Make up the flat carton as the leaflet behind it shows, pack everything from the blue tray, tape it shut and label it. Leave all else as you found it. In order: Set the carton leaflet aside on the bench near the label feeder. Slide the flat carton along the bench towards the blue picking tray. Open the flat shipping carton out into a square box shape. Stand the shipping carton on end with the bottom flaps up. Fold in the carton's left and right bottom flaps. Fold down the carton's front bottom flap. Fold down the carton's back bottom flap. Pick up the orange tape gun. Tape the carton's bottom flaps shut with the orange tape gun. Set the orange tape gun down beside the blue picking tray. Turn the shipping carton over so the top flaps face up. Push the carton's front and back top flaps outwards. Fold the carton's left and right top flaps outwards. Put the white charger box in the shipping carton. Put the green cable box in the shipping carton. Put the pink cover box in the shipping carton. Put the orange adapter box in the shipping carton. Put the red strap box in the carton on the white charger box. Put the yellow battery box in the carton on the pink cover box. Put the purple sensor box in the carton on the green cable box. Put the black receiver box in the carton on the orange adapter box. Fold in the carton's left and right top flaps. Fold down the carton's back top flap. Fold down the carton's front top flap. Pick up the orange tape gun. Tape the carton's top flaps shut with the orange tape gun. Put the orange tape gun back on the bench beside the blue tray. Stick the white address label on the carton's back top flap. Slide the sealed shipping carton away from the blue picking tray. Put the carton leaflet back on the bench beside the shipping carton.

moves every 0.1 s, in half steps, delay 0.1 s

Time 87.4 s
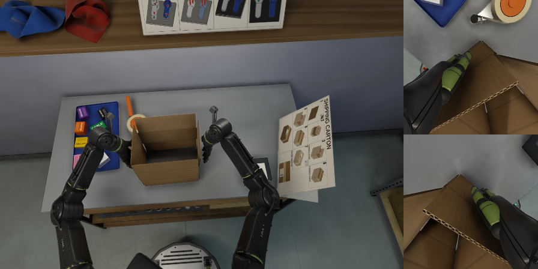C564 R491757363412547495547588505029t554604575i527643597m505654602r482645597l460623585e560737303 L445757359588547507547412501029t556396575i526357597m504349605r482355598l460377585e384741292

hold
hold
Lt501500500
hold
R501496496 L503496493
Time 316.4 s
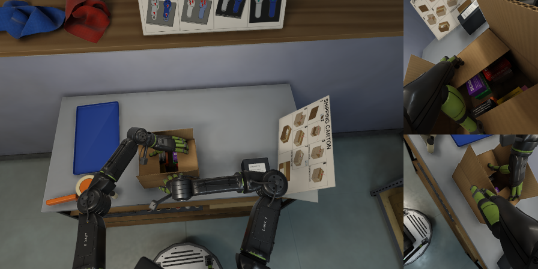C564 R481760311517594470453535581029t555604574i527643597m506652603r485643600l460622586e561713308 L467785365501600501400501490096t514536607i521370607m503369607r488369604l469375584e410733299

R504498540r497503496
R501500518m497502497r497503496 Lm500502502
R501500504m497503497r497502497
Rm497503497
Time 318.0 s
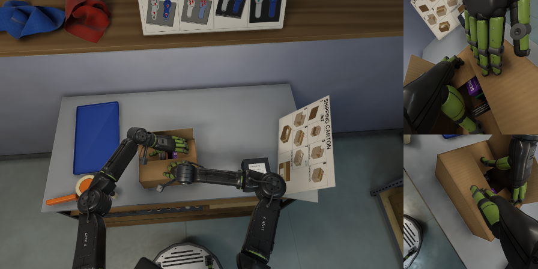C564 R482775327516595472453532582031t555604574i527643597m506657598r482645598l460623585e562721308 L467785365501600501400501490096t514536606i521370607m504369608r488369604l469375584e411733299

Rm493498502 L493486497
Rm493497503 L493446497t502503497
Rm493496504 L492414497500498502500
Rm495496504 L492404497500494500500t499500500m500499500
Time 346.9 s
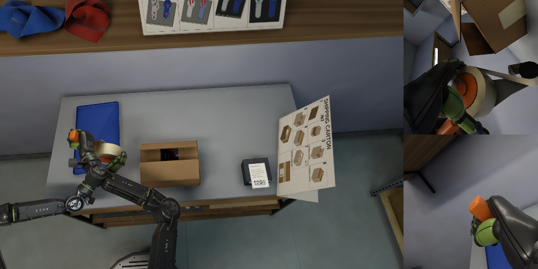C564 R373728363409523536531479593000t512557605i520536572m504539565r490533562l484526573e471760295 L405761355494500600400507494096t515528614i521379614m504378615r488377611l471382591e319727279

L503496437494506489500
L507504434495504491500
L511518432
L513526434e505516507
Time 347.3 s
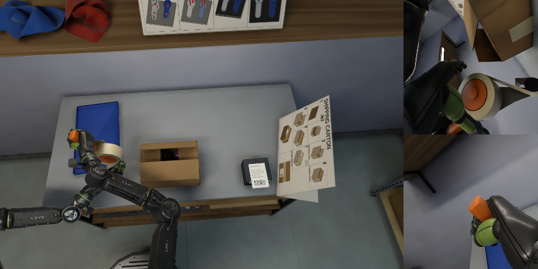C564 R373728363409523536531479593000t512557605i520536572m504539565r490533562l484526573e471760295 L406761341498504600401515498096t515528614i521379614m504378615r488377611l471382591e315729277

L510518458e509508507
L506504485
hold
L500498498
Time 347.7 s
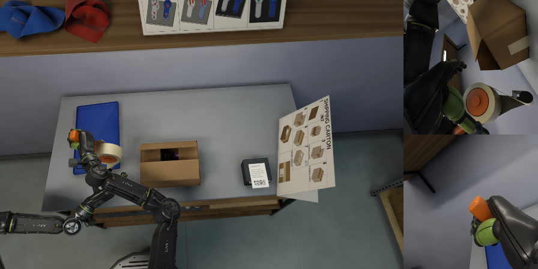C564 R373728363409523536531479593000t512557605i520536572m504539565r490533562l484526573e471760295 L407765334498504600401515497096t515528614i521379614m504378615r488377611l471382591e316730278

R503488495 Lt500497503i500507505m500507505r499505504l500504504
R515452490501498496500e513464504 Lt500488507i500513508m500513508r499511508l500510508
R528414486505496495500e523436507 Li500513508m500513508r500512508l500510508
R536394483507496495500e527430504 Li500513507m500513506r500512507l501511508
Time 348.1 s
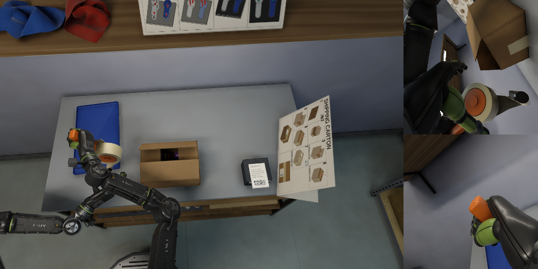C564 R375722362409522535530478593000t512557605i520536572m504539565r490533562l484526573e473754296 L407765334498504600401515497096t515522618i521387620m504386621r487384616l471388596e316730278

R538398482505496493500e525432503 Li500505503m500505503r500511504l500505504
R548410485503496492500e532440497 L500494498t500497502i500505502m500505501r500505502l500505503e502502500
R563428491503496492500e543454492 L498492498t500496502i500503501m500503500r500504501l500503502e493498497
R580448497e559468488 L495490497t500497502e495494495
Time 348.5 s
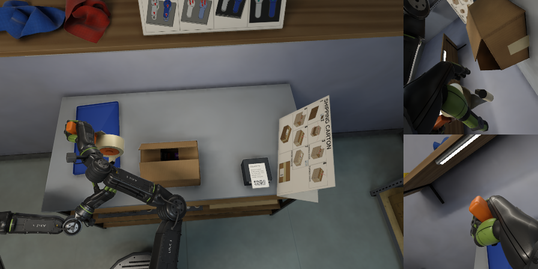C564 R386700359409524533526473592000t512557605i520536572m504539565r490533562l484526573e480742296 L406764334498504600401515497096t515514622i521398625m504396625r487395621l472397603e316729278

R595464501501500494500e566482482 L493488497t500495502r500502500
R603470501e572488478 L493484497l500501501
R605476501499500494500e571492474 L492484497500500498500i500499500m500502501
R605478501e570492470 L496484499495498495500t500490503i500504501m500504501
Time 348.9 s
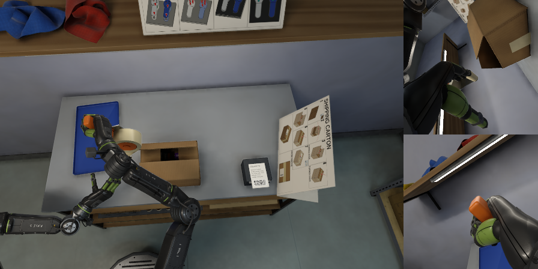C564 R405695360409525533526472592000t512557605i520536572m504539565r490533562l484526573e495740291 L405762334498504600401515498096t515510624i521399626m504397625r487397622l472398603e314727276

R604484503499500494500e561498471 L500486500491494491500t500499500i500498499m499500500
R602484504e556500470 L511482505486490484500m500499500
R598494504e550506471 L518484510479484477500
R595494503e548504469 L527482516471480470500
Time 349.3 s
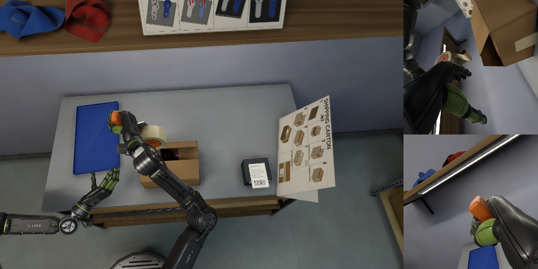C564 R428692361409526533526471592000t512557605i520536572m504539565r490533562l484526573e508741284 L406759335493514599403524490094t515507624i521398625m504398626r487397622l472399604e317726278

R593498503e546506467 L533482518464476463500
R591496501500500498500 L535480519462474461500
R591498501 L535480519462474459500
R589500501 L533484520462474459500
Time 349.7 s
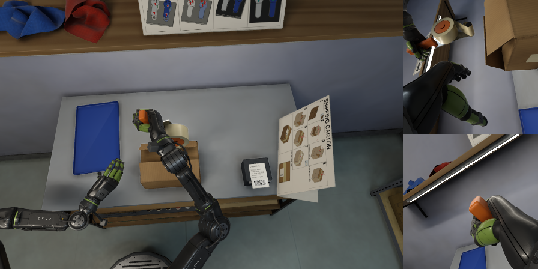C564 R449692362409525533526472592000t512557605i520536572m504539565r490533562l484526573e517743278 L413757339483542589417542464096t515509624i521397625m504398626r487397622l472399604e328725283

R585500502500500498500 L531484520462476461500e549502515
R575502501 L531484520464478463500e544498512
R564504499498500498500 L529484518467478464500
R550506499498500500500 L527488516471480468500
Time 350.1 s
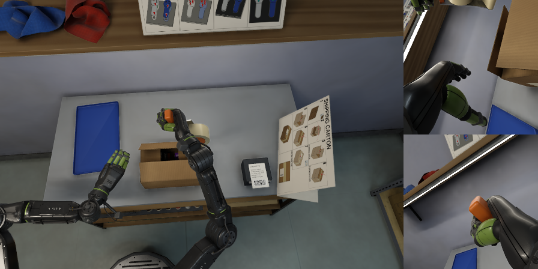C564 R468693364409524533526472592000t512557605i520536572m504539565r490533562l484526573e522745274 L421755344485570570440550437096t515509624i521397625m504398626r487397622l472399604e337725286

R538514499500500500500 L525492517474482471500
R530516498500500500500 L524494515476484473500
R526516498 L524494513476484475500
R522516497500500500500 L524496513479484477500
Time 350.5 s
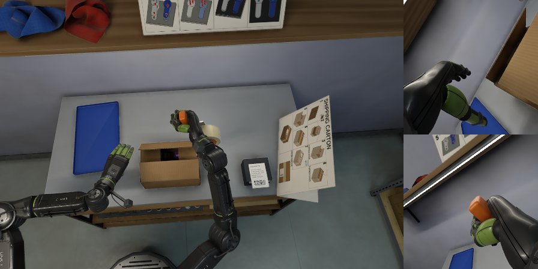C564 R477697364408522533527473592000t512557605i520536572m504539565r490533562l484526573e524748271 L427755347494585552460546420096t515509624i521397625m504398626r487397622l472399604e345727288

R522518497500500500500 L524496513478484475500
R522516497500500500500 L524496513478484475500
R524514499500500500500e508506489 L522494513478484475500
R522518499 L524496513479486477500e537504503
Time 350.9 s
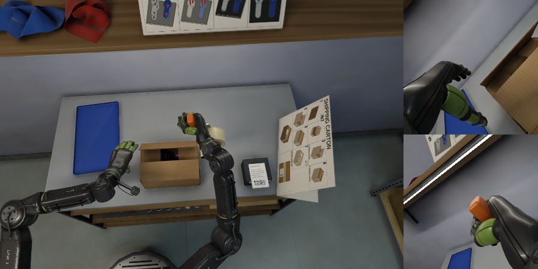C564 R483702364407519533528474592000t512557605i520536572m504539565r490533562l484526573e526751269 L434754350507594534481535408096t515509624i521397625m504398626r487397622l472399604e352730289

R524518497498500500500 L524498513477486477500e536504501
R524516497 L522496513476484475500e538502501
R522518499500500500500 L522498513478484475500e536486497
R522516497500500500500 L522496513478484475500e533476493
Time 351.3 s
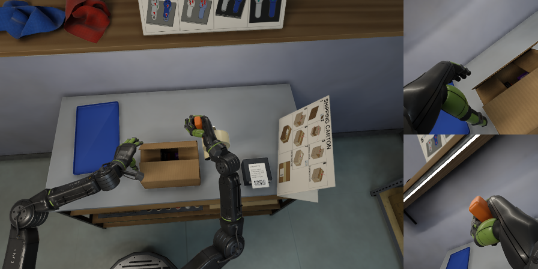C564 R489707365407516533529475593000t512557605i520536572m504539565r490533562l484526573e528754267 L441755353521596518497519402096t515509624i521397625m504398626r487397622l472399604e360729289

R522520497500500500500 L520498511479486477500e533478493
R518538497500500502500 L515504508483488482500e525488494
R512562496499500504500 L509512505490492487500e518500499
R506586497499500506500 L502518502e506508501
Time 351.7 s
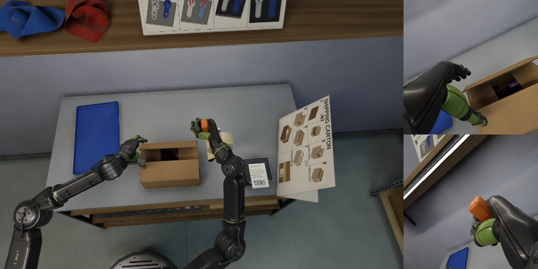C564 R493716365407513533530477593000t512557605i520536572m504539565r490533562l484526573e530759263 L445756355533594508508506400096t515509624i521397625m504398626r487397622l472399604e364726288

R502592498499500506500 L500522498
R499558496 L497512496
R497516494500498500500 L495502497500500500500
R497494494 L495498497
